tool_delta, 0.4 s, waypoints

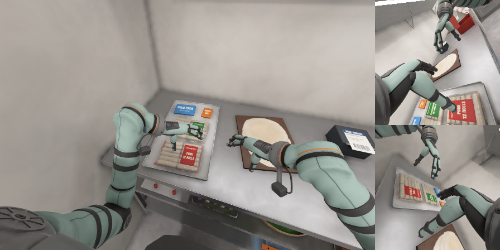R 158 409 273, -18 95 25, -56 -31 77, 81, tips 13 -11 103, 18 88 104, 3 90 106. L -8 410 329, 30 95 8, -91 31 -26, 81, tips 13 11 103, 18 -89 104, 3 -90 105. Base. Head 19 41. Camera 1441, -1 70 71, 100 2 0

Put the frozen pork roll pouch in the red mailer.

R500499500500500500500t500500500i500501499m500500500 L501499500500500500500t500500501i500500500m500500500 B512556500 E499500
